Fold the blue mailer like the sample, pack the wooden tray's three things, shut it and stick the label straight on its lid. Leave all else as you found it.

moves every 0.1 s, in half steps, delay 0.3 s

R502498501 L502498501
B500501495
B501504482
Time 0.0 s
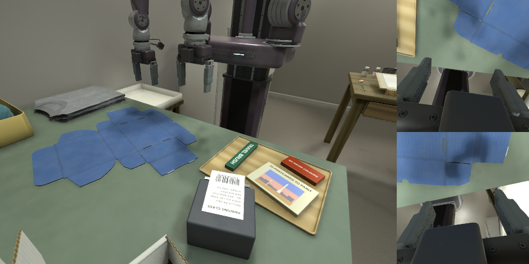C532 R448561453501600501417500556094e465436465 L501550402500600500417500556094e534432417

B501508465
B502511449
B503513439
B503514433
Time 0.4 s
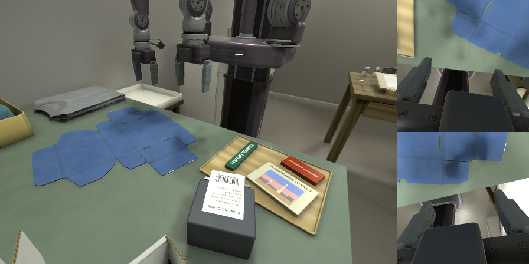C532 R448561456501600501419501559094e465436466 L499550403500600500419500559094e533432417

B503514433
B503513439
B502510450
B501507464
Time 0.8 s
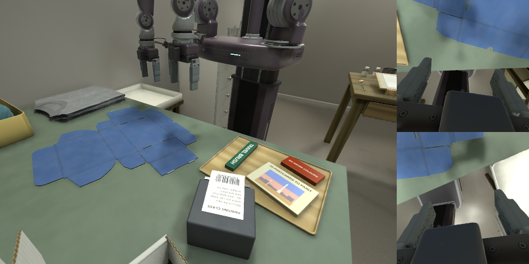C532 R450561470501600500431501573094e468436476 L491550409500600500431500572094e526432416

B501504482
hold
hold
hold
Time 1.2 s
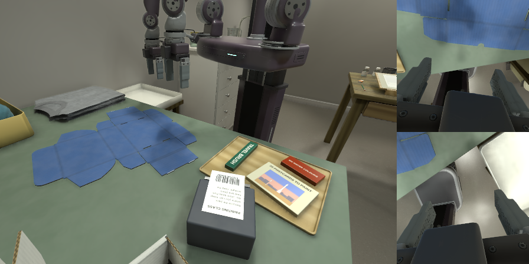C532 R453561480501600500442501581094e472436485 L485550414500600500441500581094e521432417

hold
hold
hold
R503496499e505500502 L503498499e504502500
Re512502503 Le511506500
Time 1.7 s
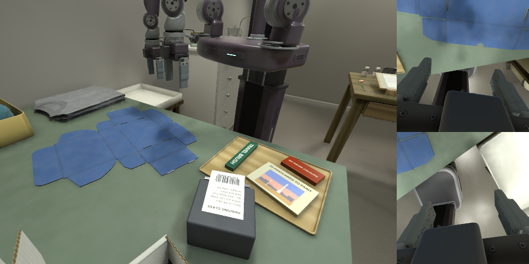C532 R453561480501600500442501581094e472436485 L485550414500600500441500581094e520432417

Re517504506 Le515508500
Re521506507 L502496501e519510502
Re524510506 Le521514503
Re527510508 Le523516502
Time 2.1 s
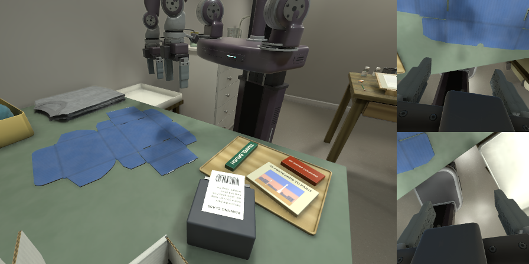C532 R453561480501600500442500581094e473436486 L485550414500600500441500581094e521432417

R502496501e527510508 L503498499e523516502
Re525512507 Le522516501
Re524512506 Le522516501
Re524512506 Le522516501
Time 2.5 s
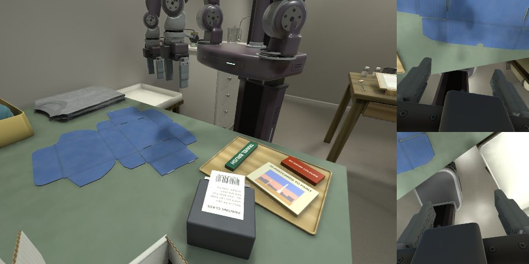C532 R453561480501600500442500581094e478438487 L485550414500600500441500581094e526435417

Re524514506 Le519518502
Re522514505 Le519518502
Re522516505 Le517516501
R503500499e522516505 Le517516501
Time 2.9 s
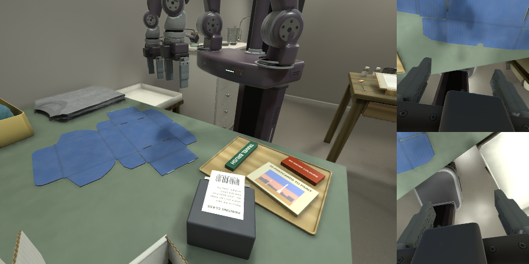C532 R453560480501600500442500581094e485442489 L485550414500600500441500581094e531440418

Re520516505 L504500500e517518501
Re520516505 Le517518501
Re520516505 Le515518500
R502498501e520516505 Le513518501
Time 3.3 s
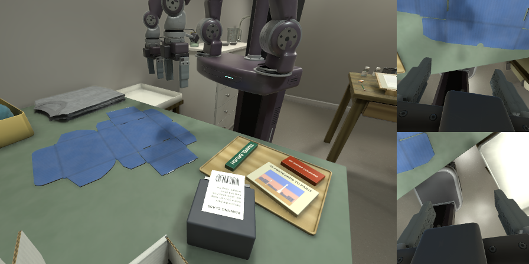C532 R453561480501600500442500581094e489444490 L485549414500600500441500581094e534442418

R502500501e512512503 Le509512500
Re502504501
Re498500499 Le498500499
Re498500499 Le498502499
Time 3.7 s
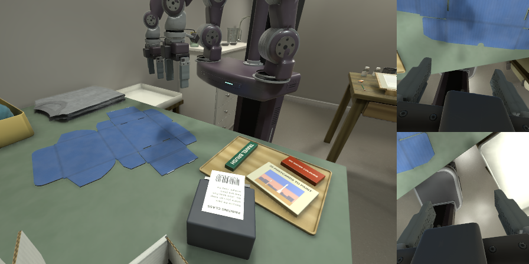C532 R453561480501600500442500581094e493447491 L485550414500600500442500581094e538446418

hold
hold
R493504486500498500497 L495508487500498500497
R481512469497494501493 L488520473502496501493
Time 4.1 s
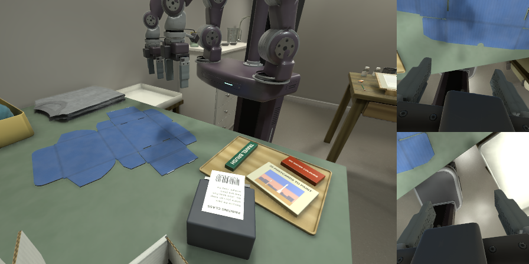C532 R453561480501600500442501581094e493448491 L485550414500600500442500581094e538447418

R465524447497492501500 L477534453501494503500
R451532428497490501497 L467544437501494503497
R445536418496490500500 L462550428503494503500
R443536417496492500497 L463552426503494503496
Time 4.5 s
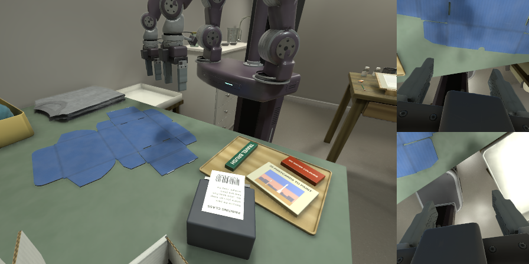C532 R450563476501600499440501580087e491449490 L483552410500600501440499580087e536448417

R445536418496496500500 L465552427500494504500
R447536417494498499496 L463550426500496504497
R446534419493498501500 L463550426500498504500
R443534417493498501497 L464552425499498506496
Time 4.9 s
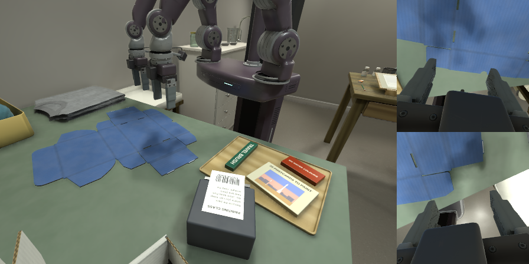C532 R436572457502600498435503576081e475459478 L474565393498600503436496577080e523458406

R445536418 L464552425499498506500
R445536418496502500496 L463550426500500504497
R445536418494502499500 L463550426500500504500
R445536418494502499500 L464550429499502506500
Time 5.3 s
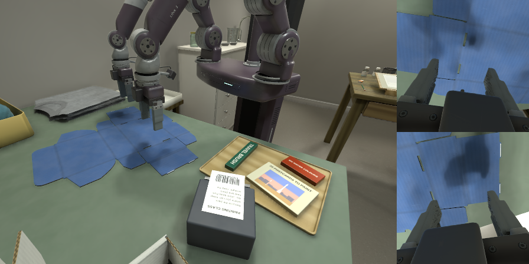C532 R426578442503600495434506575074e467468470 L467575380495600504435494576073e516466399

R452534430496504500500 L470546440499502506500
R462534443 L477542453
R476532465497502503500 L486536472
R489530484 L494530489
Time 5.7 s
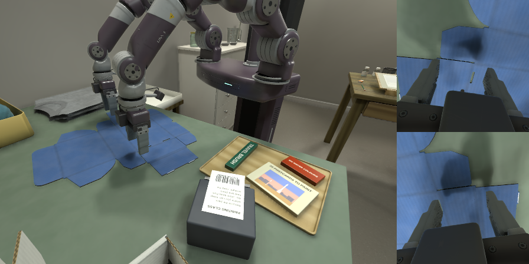C532 R414587425504600492435508576070e458483460 L459586364493600505436491576070e510480388

R497522497 L500522500
R502514501 L501514503
R503508503498500499500
hold
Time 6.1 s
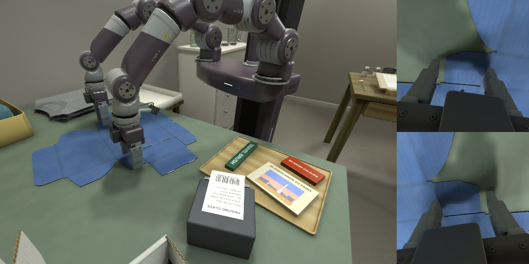C532 R409594419503600491436509577070e454495456 L456593359492600505436491576070e507490384

hold
R507502494 L497502507
R512502488 L492500512
R514500482 L491500516
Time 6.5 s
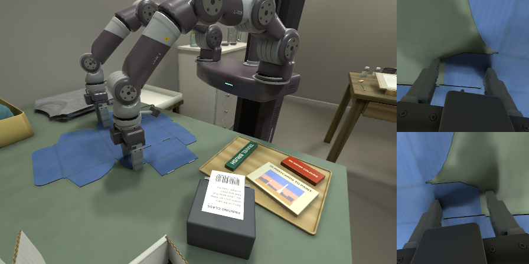C532 R409595419503599491436509576070e454496456 L457594359492600505436491576070e507491383

R514500484 L492500514
R511500490 L493500510
hold
R510492492 L494492508
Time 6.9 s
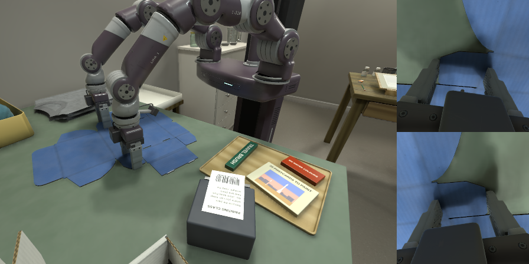C532 R411595417503600491436509577072e455496454 L455595361492600504436492576072e506491385

R510482492496500498495 L493482510503500503496
R510474492 L492472512
R514468489497500497489 L491466516
R509462491 L496462509502500501492
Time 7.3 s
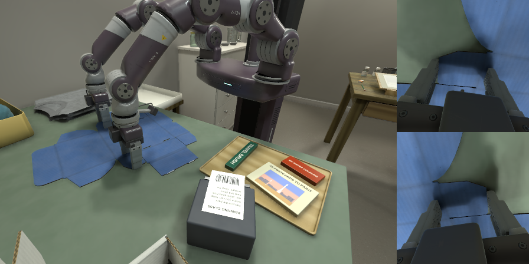C532 R411594416502600492436508577073e455496454 L455594361493600503436493576073e506491385

R511458490498500499490 L493458510502500501482
R515458485 L488460517
R522464479498500499491 L483464523500500500490
R525472474 L480472530
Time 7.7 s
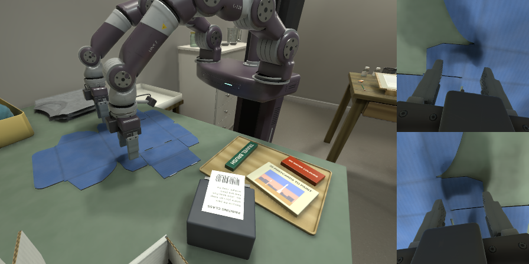C532 R412587414503600491436509576050e457491454 L453587363491600505436491576050e507487387

R529480469500500500491 L474480534500500500492
R531492466499500497500 L471492535503500503500
R533504466495500496496 L473504536505500504496
R530518467494500495500 L475518532506500505500
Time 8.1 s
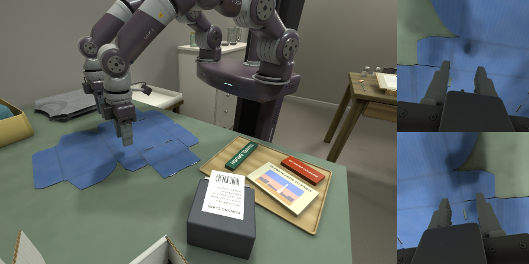C532 R417581409503599490436510576032e460486453 L449580368491600505436491576032e506483390

R526528472492500494500 L475528531508500506500
R521538479492500494500 L483538523507500508500
R512542488492500494500 L492540514507500508500
R506536496492500494500 L499536506507500508500
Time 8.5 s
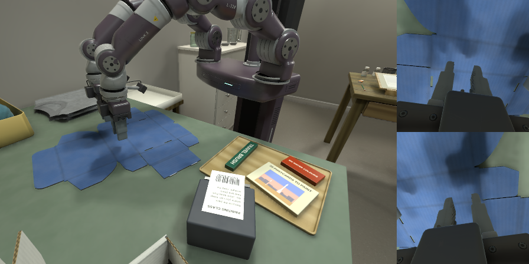C532 R423583402506599487437514576028e463487449 L443582376489599508436486576028e504485393

R501528503494500495500 L500528500506500507500
R501520503 L503522499
R501514503498500499500 L504514500502500501500
R502506501 L503506499
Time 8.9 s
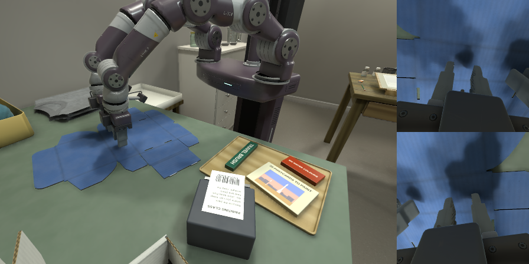C532 R425591400511598482437521575028e461493448 L441591378484598514437479575028e502491392

L502502501
R502500501
hold
R502496501 L504496500
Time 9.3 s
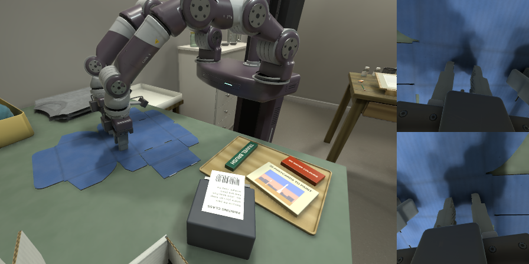C532 R425594400511597481438522575028e460496448 L441594378483597515437478575028e501494391

R507480494503500503500 L513480486496500498500
R510460492507500508503 L523460473492500494500
R502452501511500509500 L526452472489500491500
R490456517511500509503 L525458474487500490506
R481470527513500510500 L522470475487500490500
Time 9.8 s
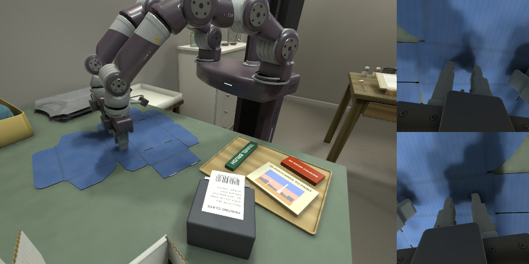C532 R426590399509598483437519575031e462493447 L443590375485598512437481575028e503490391

R479482532513500510500 L524482471485500489500
R496492538510494511500 L529498465484500493496
R520498544504486511500 L530508463483500499500
R537498554501478513500 L521506477488500501500
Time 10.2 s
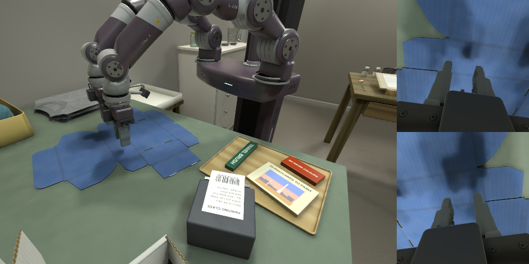C532 R423584402503600491436509576034e463488448 L447584370491600504436491576034e504486391

R544496559500472515504
R541498545499470513500 L502496501498500499500
R537500525497468512500
R535500516498468510500
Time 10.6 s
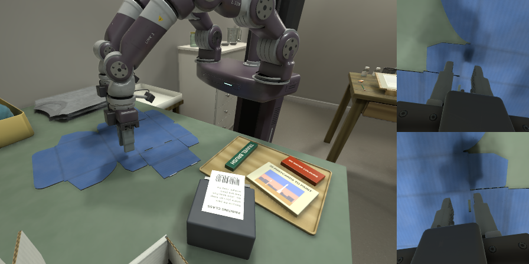C532 R427583412494600493427501569037e467481451 L452585364493600495436499577030e506484391

R535498514496468509504
R535498514495470511500
R535500514495468511500
R536500512497468512500
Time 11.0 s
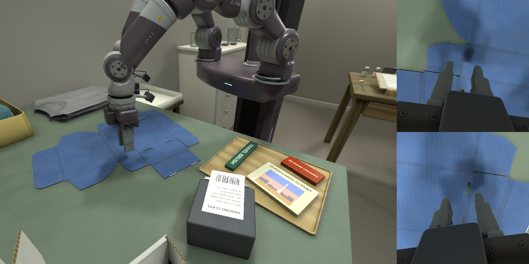C532 R435583418488599489413495550042e473473456 L452585364493600495436500577030e506484391

R536498512497470512504
R536498512497470512500
R535500514497468512500
R535500514498468514500
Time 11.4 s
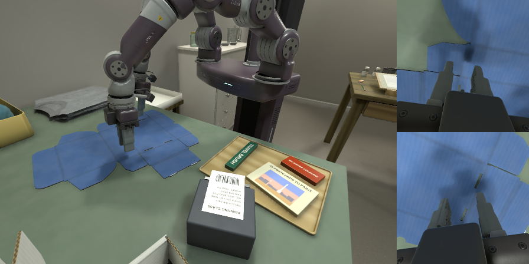C532 R442583420483597482405488528046e478469458 L452585364493600495436500577030e506484391

R535500514498468514504 L502498501500500500470
R536498512498468514500
R537498510498468514500
R537498510498468514500
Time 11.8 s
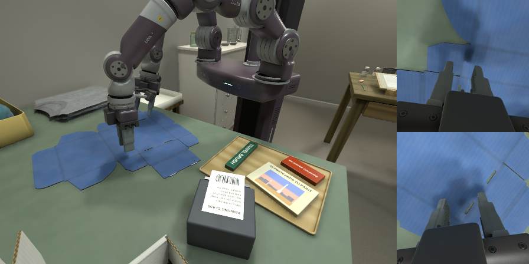C532 R449583423478594475402479506050e482467461 L452585364493600495436500577030e506484391

R536500512498468514503
R536500512497470516500
R536500512497470516500
R535498514499468517500
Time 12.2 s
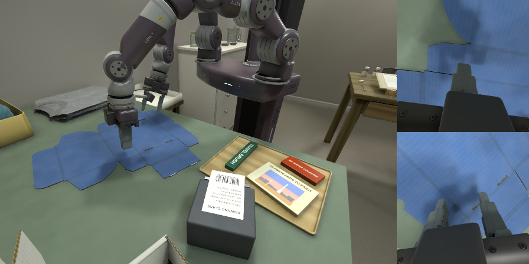C532 R458583426475591468408467480053e487465463 L452585364493600495436500577000e506484391

R535498514499468517504
R538498513499468517500 L500496500
R536500512497470516500 L500490500502500496500
R533510510494472519500 L501484498504500495500
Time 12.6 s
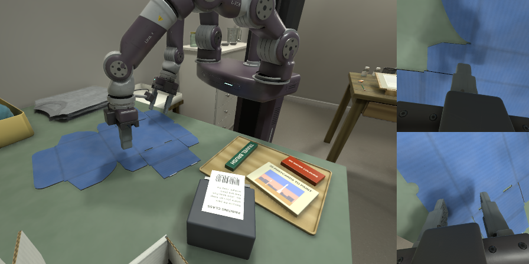C532 R465583428472587460419456461057e491465464 L452585364493600495436500577000e506484391

R528518510489478519500 L499482497505500494500
R519522511486486516500 L496482498505500494500
R512522508486494511500 L498484499505500494500
R506514505490498507500 L500490500
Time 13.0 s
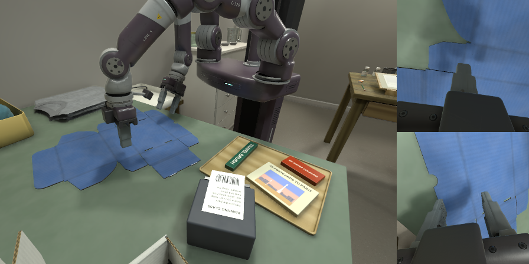C532 R472585431469581451436444448057e493469464 L452582363496600497436500577000e505485390

hold
hold
L504498502
hold
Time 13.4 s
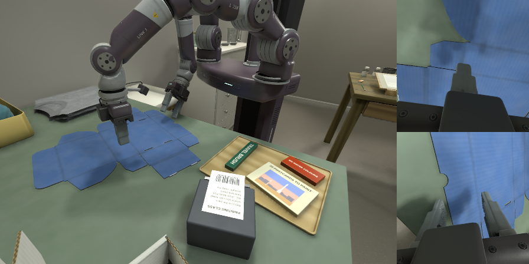C532 R473589432466576444441437450057e492475462 L451580363499600500436500577000e505486389

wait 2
R501496503 L502496501
hold
R502498501
hold
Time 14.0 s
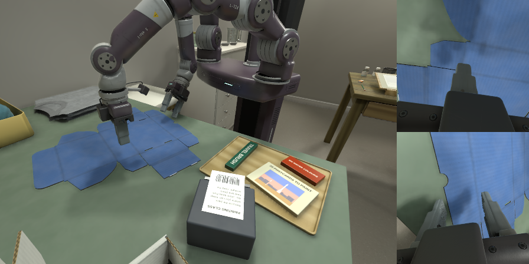C532 R473588432466576444440437450057e492475462 L451580363499600500436500577000e505486389

hold
R492500494
R484500486502502501495
R483500484
R488502488502502501468 L502500501
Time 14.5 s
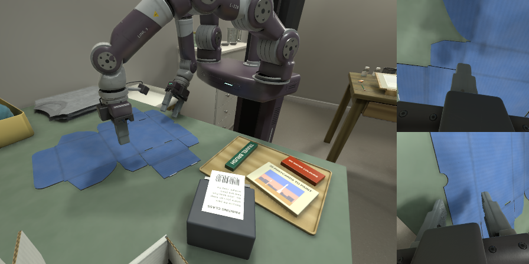C532 R472588431466576444440437450057e491475462 L451580363499600500436500577000e505485389

R495506496 L504508502497500503500
R503510503499500502478e484514473 L505516504495500506515e501502503
R507512508 L505518504494500508500
R508510506 L506516505494500508536
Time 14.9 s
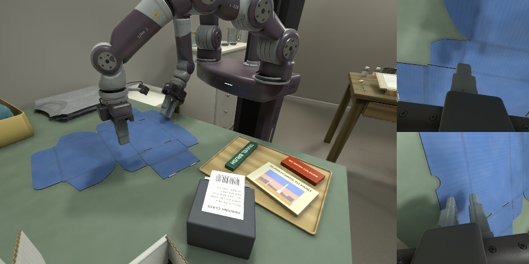C532 R470589428465577446440437450020e491475461 L451580363499600499436500577000e505486389

R506506505499500502500 L512510512495500506500
L521504522497500503531
R500494500510502492500 L533514543501500498500
R497488497523504482500 L542526563503500497520
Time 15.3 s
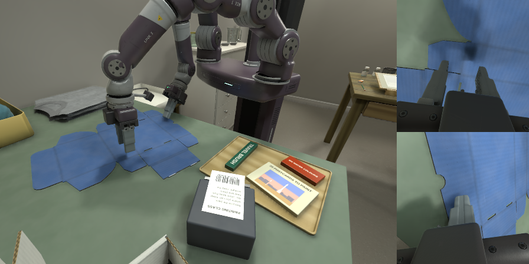C532 R471591429465576445441437450000e489478457 L452584364494600495436500577045e506485391

R497484497530506478500 L542536572503500497500
R497484497530506476500 L534538566503500497500
R495486496532504477500 L521534540
R492486494531504479524 L509528515501500498500
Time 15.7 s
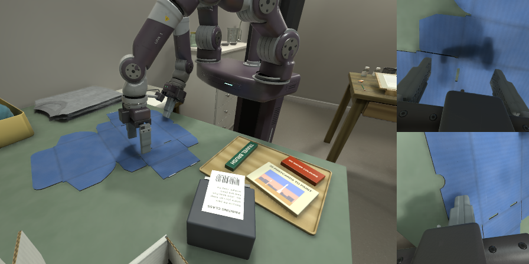C532 R470590429470584455435447445000e489474458 L459589374494600495436500577094e508481395

R491484491523502484500 L502520501
R486482487515502491511 L502518501
R472478479511502494500 L503520499
R461474469512500492500
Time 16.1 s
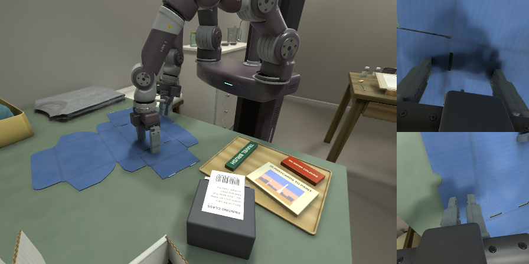C532 R469587428483595475426471439024e489466458 L463595381495600496436500577094e506482398

R460482467512500492500
R461490465511500494500
R460500467
R462510468500502500500
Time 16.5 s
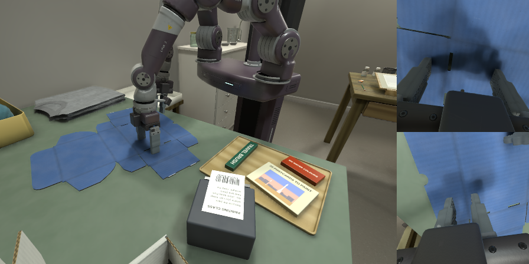C532 R462583422490598485424483437026e486464457 L463595381496600497436500577094e506483398

R465518471496502505500
R468524473492500507500
R477528479493498506500
R482530486494500504500
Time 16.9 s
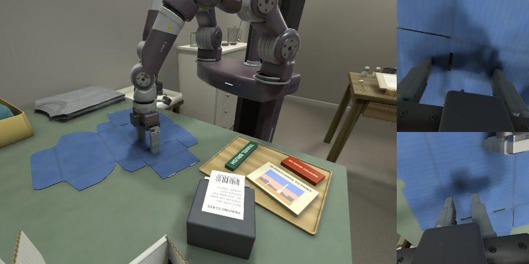C532 R454584416490599487424484437026e482469453 L463595381496600497436500577094e506483398

R491518491497500503500
R497506497
hold
hold
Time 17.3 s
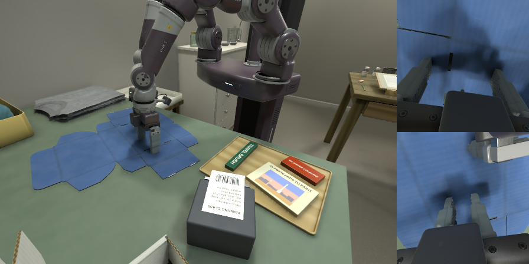C532 R450590413487598483425480437026e479473451 L463595381496600497436500577094e506483398

hold
hold
hold
R498500499
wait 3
R506480505503500497500
R514460513507500494506
R522452519510500493500
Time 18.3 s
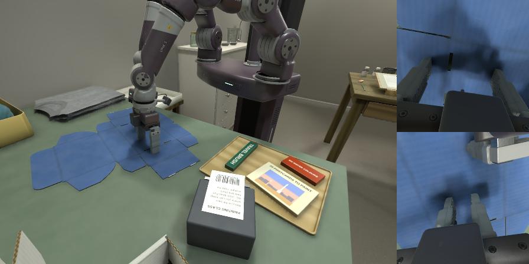C532 R450590412487598483425479437026e479474450 L463595381496600497436500577094e506483398

R529456524510500492508 L502518501
R535458529510500492500 L500510500
R537460534510500493505 L502500501500500500500
R526472549507498494500 L522486519501500498500
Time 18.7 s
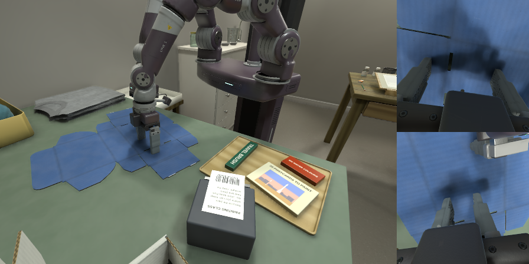C532 R453584415490599487424484437032e482469453 L463595381496600497436500577094e506483398

R514488567505498498505 L549476542504500495500
R510496590504498500500 L570486560506500492500
R512498604504500500500 L574508564507500490500
R511506603505502498500 L547520541504500495500
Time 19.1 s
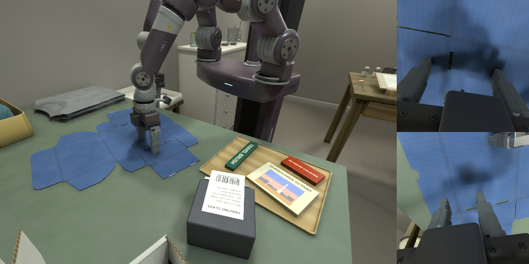C532 R459576424495600493424492435046e486460460 L466593383497600498436500577094e508479400

R507520591 L518520514499500502500
R506538555503502499500 L503518499491500511500
R501552522503502499503 L503518499486500518500
R478546510 L503518499490500513500
